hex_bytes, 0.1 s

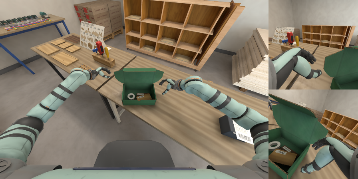R 190 472 386, -45 89 2, -5 -5 100, 67, tips 12 -1 105, 18 79 106, 3 79 106. L -178 434 480, 73 67 16, 14 8 -99, 30, tips 13 -18 104, 18 -60 106, 4 -61 106. Base. Head 0 49. Camera 610, 0 78 62, 100 0 0

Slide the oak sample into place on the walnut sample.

8C07F788D84A6EC77128A8008008008008008008008008008008008008008008009FB800800800800800800800800800800800800800800
